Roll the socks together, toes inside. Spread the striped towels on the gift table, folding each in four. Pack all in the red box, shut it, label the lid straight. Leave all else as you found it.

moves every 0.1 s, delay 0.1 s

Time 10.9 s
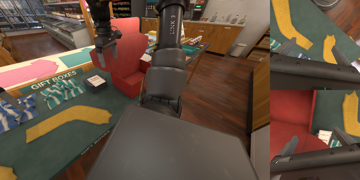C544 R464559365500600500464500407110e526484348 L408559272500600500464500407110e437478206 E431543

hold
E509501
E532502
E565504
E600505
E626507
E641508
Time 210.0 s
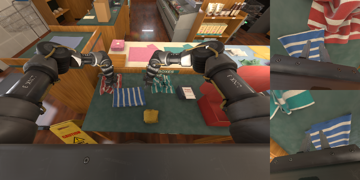C555 R523656366484599504496504400026e574557326 L454660365508600497536500593026e416558325 E500554

R520487493501500503500 L497494492500514500500
R520488492501500503500 L496495491500514500500
R521488490501500503500 L496497489499514500500
R521489489501499503500 L496497488499513500500
R520491489501499503500e529490491 L497497489500512500500
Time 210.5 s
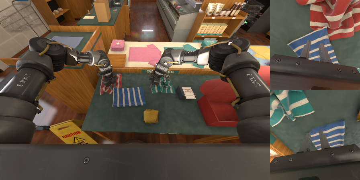C555 R531651362480598507495506400026e590553324 L453658361507600495555500583026e414554325 E500554

R516494491501500503500 L497499491500509500500
R510496494 L498500494500506500500
hold
hold
hold
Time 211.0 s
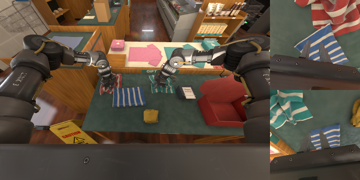C555 R539647358476597508495507400026e599550320 L451657357506600494568500573026e412552325 E500554

R498502501501496498500 L499500499500501500500
R496504502502492497500 L499500498501503500500
R492506505503487495500 L498499498501505499500e493503499
R489507506504484494500 L498500498501506499500
R488508507505482494500 L497500498501507499500
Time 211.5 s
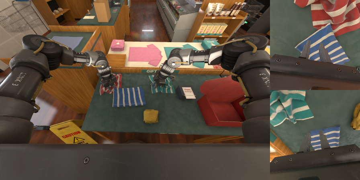C555 R538648359478597508502509400026e595550322 L451657357506600495570500571026e410552324 E500554

R489508507505482494500 L497501497502508499500
R489508507505482493500 L498499497502507499500
R489508507505483493500 L498499497502507499500
R488508507504483493500 L498500497501507499500
R488508507504483494500 L497500497501507499500
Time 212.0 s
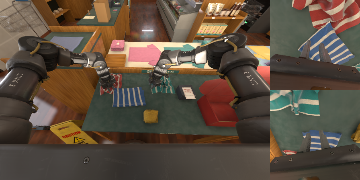C555 R531653363487599511536515408026e583551325 L450658356508600496579496561026e407552323 E500554

R488508508505482494500 L498500497501507499500
R489509507505482494500 L498500498502507499500
R489508507505482493500 L498500498502507499500
R488508507505483493500e478508502 L497499497502507499500
R487508508504483494500e479509501 L497499497501507499500
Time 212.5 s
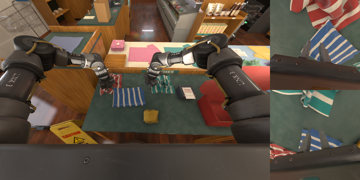C555 R526657366493599514561516423026e571552327 L449658354509600498585494552026e405552323 E500554

R487509508503482494500e481513500 L497500497501507499500
R487508508501482496500e482512500 L498499498501507499500
R486509506499481497500e480511500 L498501497502507500500
R484508507497481497500e475510498 L498499497502507500500
R483508508497481497500e472512497 L498500497501507499500e493502496
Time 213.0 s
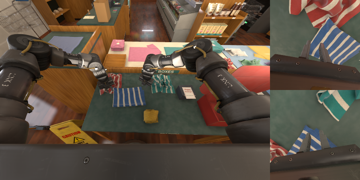C555 R519661370497599517585512449026e561557327 L447657353510599499591491540026e402550322 E500554

R483508508497481497500 L498500497501507499500
R484508507497481497500 L497501497501507499500e491507497
R485509507497481497500 L498500497502508499500
R487509507497482497500 L497500498502507499500
R488511505497482497500 L498500497501507499500
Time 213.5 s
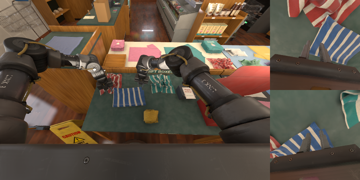C555 R512665374497599511597505476026e546563325 L446657352511599500595489530026e399552320 E500554

R491512504498482498500 L498499497501507499500
R495517502498485498500 L498499497502507499500
R498520501499489498500 L498500497502507499500
R499519499499494499500e479539481 L498500498501506499500
R500516498e486532485 L499500499501504500500
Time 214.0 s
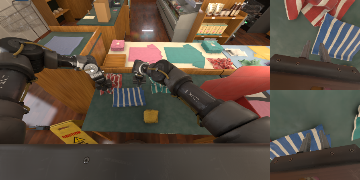C555 R508673376500600505600500506026e532575318 L445657350513599502598487516026e396551319 E500554

R500510497e492518491 L500499500500502500500
Re498505497
hold
hold
hold
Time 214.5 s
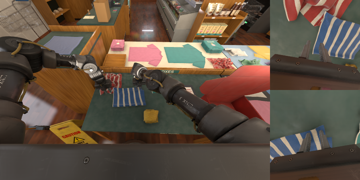C555 R507676375500600505600500508026e528583314 L445657350514599501598486512026e396551319 E500554

hold
R500500500500500501497
hold
hold
R500501500500500500497
hold
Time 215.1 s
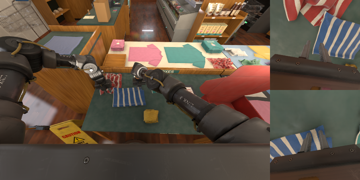C555 R507676375499600505600501508023e528582315 L445657350514599501598486512026e396551319 E500554

R500501500500500500497
hold
R500500500500500500497
hold
R500501500500500500497
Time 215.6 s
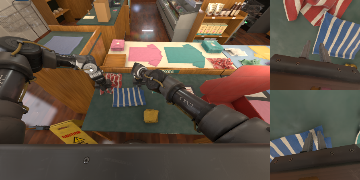C555 R508676375499600505600501508015e528582315 L445657350514599501598486512026e396551319 E500554

hold
R500500500500500500497 L500500499
hold
R500500500500500500497
hold
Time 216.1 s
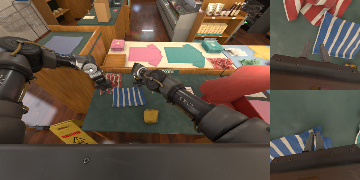C555 R508676375499600505600500508007e528583314 L445657350514599501598486512026e396551319 E500554

hold
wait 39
R507501500e509495505
R515502498e520489512
R520502494
R517501491
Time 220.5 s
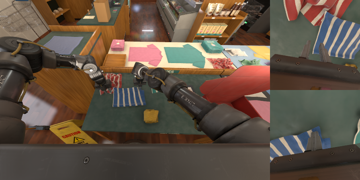C555 R510677375499600505600500508000e532581317 L445657350514599501598486512026e396551319 E500554

R511501493
hold
hold
hold
R498498499500501499500
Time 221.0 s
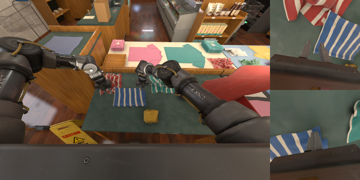C555 R514677373499600505600500508000e541576321 L445657350514599501598486512026e396551319 E500554

R496495500499502500500
R494492500499502500500
R495492500499502500500
R496494500
hold
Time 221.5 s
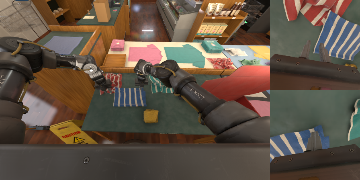C555 R512674373500600504600500505000e538575321 L445657350514599501598486512026e396551319 E500554

hold
hold
R496500500500500500537
R492500500e483510493
R490501500e482510491
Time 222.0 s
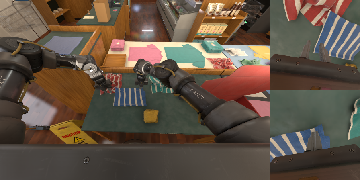C555 R512674373500600504600500505000e537575320 L445657350514599501598486512026e396551319 E500554

R493502500e487507493
R497503501e491506495
R500505500e493508495
R500505500e496506497
R500502500
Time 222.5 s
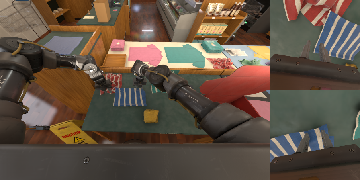C555 R509675373500600503600500505037e531580317 L445657350514599501598486512026e396551319 E500554

hold
hold
hold
R501501500
R500503500
R500504500
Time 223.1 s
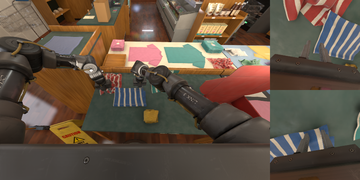C555 R509675373500600504600500505037e531580317 L445657350514599501598486512026e396551319 E500554

R500504500 L500500500
hold
hold
hold
R500501499500500500496
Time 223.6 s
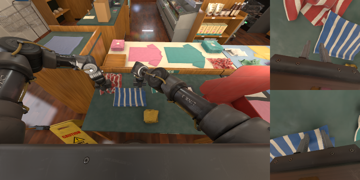C555 R509677373500600504600500505037e530581316 L445657350514599501598486512026e396551319 E500554

hold
hold
R500501500500500500496
hold
R500501500500500500496
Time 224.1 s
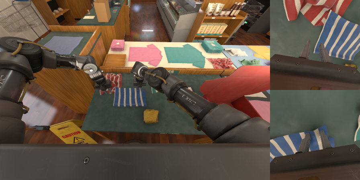C555 R509677373500600504600500504031e530581316 L445657350514599501598486512026e396551319 E500554

hold
R500501499500500500496
hold
R500501500499500500496
hold
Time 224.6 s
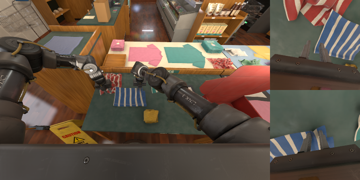C555 R509677373500600504600500504019e530581316 L445657350514599501598486512026e396551319 E500554

R499501500500500500496
hold
R501501500500500500496
hold
R500501499500500500497
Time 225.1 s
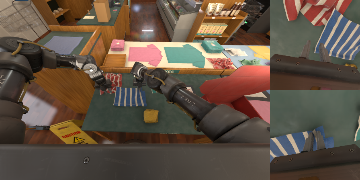C555 R509677373500600503600500504011e529582315 L445657350514599501598486512026e396551319 E500554

hold
R500501500500500500497
hold
hold
hold
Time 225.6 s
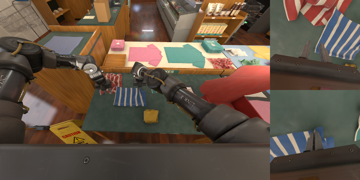C555 R509677373500600503600500504002e529582315 L445657350514599501598486512026e396551319 E500554

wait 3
R499488494500500500497e521477515
R496472488
R493462482
R493465473500500500504
R494472463
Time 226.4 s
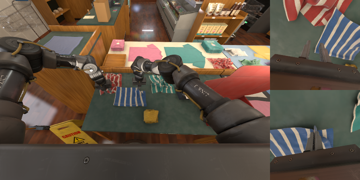C556 R507667368500600504600500504002e540570322 L445657350514599501598486512026e396551319 E500554

R493477456
R495487466
R498494484
hold
hold
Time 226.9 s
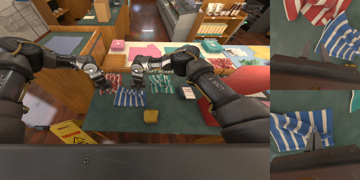C555 R505659354500600504600500504002e552562326 L445657350514599501598486512026e396551319 E500554

hold
R501500499
hold
hold
hold
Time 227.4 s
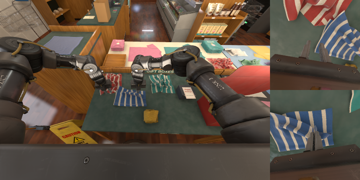C555 R505659354500600503600500504002e552562326 L445657350514599501598486512026e396551319 E500554

R501501505500500502500 L506500504501501502509
R502501510500500503500 L512501508501502504500
R505504517500500505500 L521502515501504506500
R507506520500500506500 L526504520501505507500
R509509522500500507500 L531505526501505508500
R510511522500500507500 L532508528501505508500
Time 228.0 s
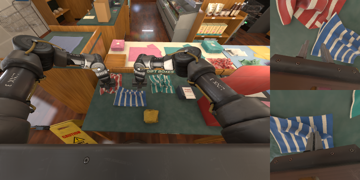C555 R507661359495600503600505504002e555564326 L452658355507600502599493508035e408551323 E500554

R511516523500500508500 L535513533502505505500
R512519522500500509500 L535519534501505502500e558530503
R511519517500500508500 L530519531e551533498
R509515513500500506500 L522516523500502500500e542530495
R504508507 L511508513501502500500e523517496
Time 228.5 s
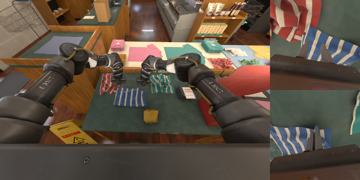C555 R511667369483598502598517504002e559571325 L466664369500600503600500500035e436562327 E500554

R501503502 L503503504501501500500
hold
hold
hold
hold
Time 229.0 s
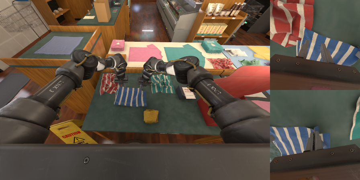C555 R513671372479598502598521504002e559573325 L471667374500600503600500499035e443567326 E500554

hold
hold
hold
L502507501500501500500
L505514503500502500500
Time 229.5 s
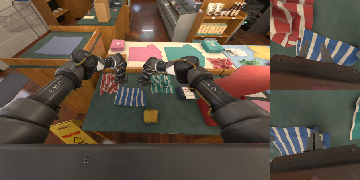C555 R513671372479598502598521504002e559573325 L471667374500600503600500499035e442567326 E500554

L507518504500503500500
L506516505
L504511502e513516494
hold
hold
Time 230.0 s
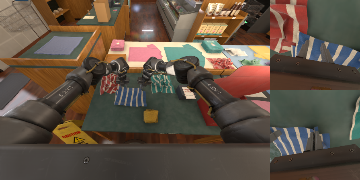C555 R513671371479598502598521504002e558573324 L473674375500600503600500496035e450574323 E500554

L499499500500501500500
hold
L500500500
hold
L500502500
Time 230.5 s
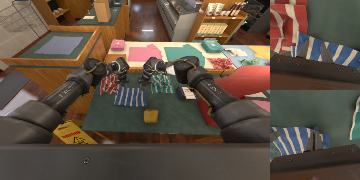C555 R513671372479598502598521504002e558573325 L473674375500600503600500495035e450575323 E500554

L500504500
L500507500
L500507500
L501506499
hold
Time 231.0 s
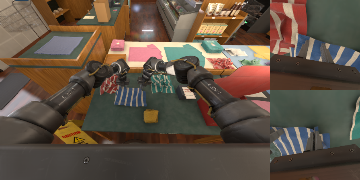C555 R513671372479598502598521504002e558573325 L473677375500600503600500495035e452577322 E500554

L500502500
R500500500 L500502500
hold
L500502500500500500496
hold
hold
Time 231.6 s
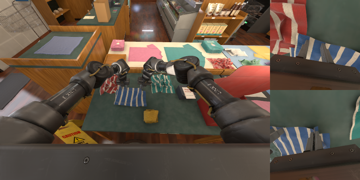C555 R513671372479598502598521504002e559573325 L473677376500600503600500495035e452578322 E500554

L500502500500500500496
hold
L499502500500500500496
hold
L499502500500500500496
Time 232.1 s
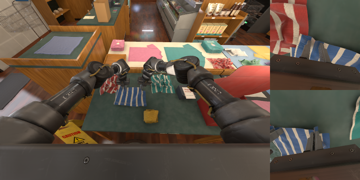C555 R513671372479598502598521504002e559573325 L473677376500600503600500495025e453578321 E500554

hold
L499502500500500501496
hold
L499501499500500500496
hold
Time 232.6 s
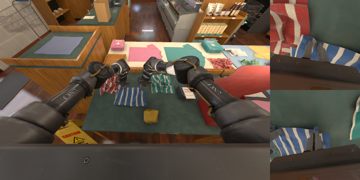C555 R513671372479598502598521504002e559573325 L473677376500600503600500495017e453578321 E500554

L499502500500500500497
hold
L499501500500500501497
hold
L498502500500499500497
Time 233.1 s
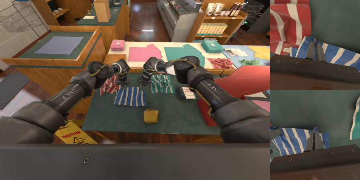C555 R513671372479598502598521504002e559573325 L473677376500600503600500495006e453578321 E500554

hold
hold
L498502500
hold
L498502500500500501506
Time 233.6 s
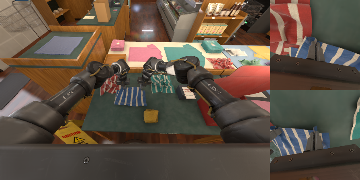C555 R513671372479598502598521504002e559573325 L473677376501600503600499495003e453578322 E500554

hold
hold
hold
hold
R501496500 L497494498500500500504
R500492499499501499500 L497486496499500498500
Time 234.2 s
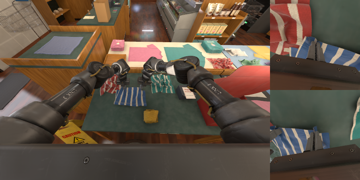C555 R513671372479598502598521504002e559573325 L473677375500600503600500495003e453578321 E500554

R498487497498502498500 L496475493498500497500
R497483493 L495468489497500496500
R497478490497501499500 L495464486497500496500
R497475487496501499500 L496465482496500496500
R497473481495500499500 L497466477495500496500
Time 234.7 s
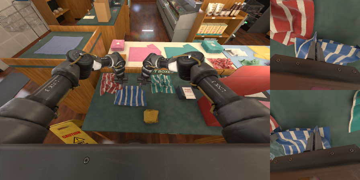C555 R512663369480598500598520501002e560568326 L472664371506600500600494495003e438567326 E500554

R497471475495499500500 L497467474495501496500
R497469469495499500500 L496468470495501497500
R496468465495499500500 L496469466494501497500
R496470461495499500500 L496471462494500497500
R496472459494499500500 L496473459494500497500
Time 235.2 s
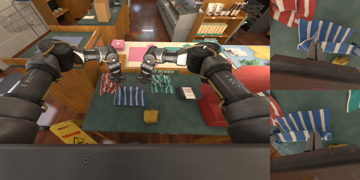C555 R510648355481598492598519501002e568559327 L470648357512599492599488495003e421556326 E500554

R496474454494499500500 L496474454494501498500
R496477450494498500500e515488499 L496476450494501499500e473486495
R497487446495498500500e513495499 L496485446495501499500
R497497446496499500500 L496496447496501500500
R497507455 L497507455
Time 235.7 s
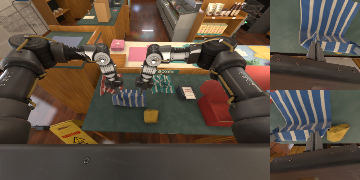C555 R508638332482597484598519501002e576553326 L469638333514598484599485495003e407550323 E500554

R498511469498500501500 L498511469498500500500
R499510484 L499508483
hold
hold
L500500500
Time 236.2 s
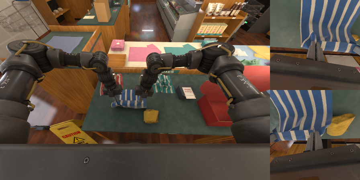C555 R507641320481597482598520501002e579558326 L468641322514597482599485495003e402553321 E500554

hold
hold
hold
hold
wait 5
R501505512501500500500 L501505512501500500500
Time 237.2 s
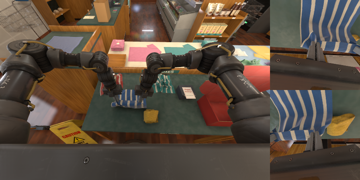C555 R507641320481597482598520501002e579558326 L468641322514597482599485495003e402554322 E500554

R502510526502500500500 L502511526502500500500
R503515541504501500500 L503515540504500500500
R503517548506501500500 L503517548506499500500
R503519548507502500500 L502518548507499500500
R502519544507502500500 L501520544507499499500
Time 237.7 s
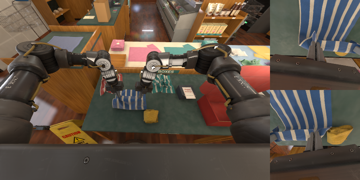C555 R508646332481597486598520501002e577559326 L469646333514598485599485495003e407556323 E500554

R502522539508502500500 L502522539508499499500
R501526535508501500500 L501526535508498500500
R501533533508501500500 L501533534508498500500
R502537533507501500500 L502538533507499500500
R501536527506501500500 L501536527506499500500
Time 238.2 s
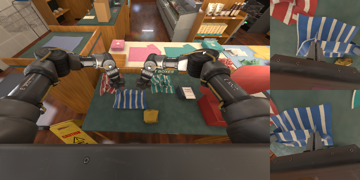C555 R509657352481598497598519501002e571566326 L470657354515599496599485495003e415563324 E500554

R501529520505501500500 L501529520505499500500
R500516510 L500516510
hold
L500500500501500500500
hold
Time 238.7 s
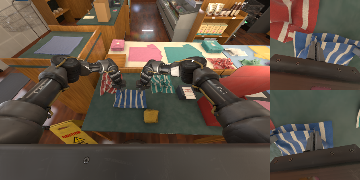C555 R510671362481598505598519501002e565573324 L470670364515599504599485495003e421571324 E500554

hold
R500500500
R500502501500500499500
R501504502500500496500 L501499501500500501500
R501506503500500495500 L501499502500500502500
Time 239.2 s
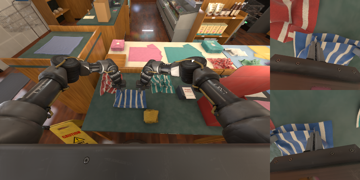C555 R510671362481598505598519501002e565573325 L470670364515599504599485495003e421571324 E500554

R501507504500500494500 L501499503500500503500
R501508504500500494500 L502499503
R501507504500500493500 L502499503500500503500
R501505503501500495500 L501499502
R500502501501500497500
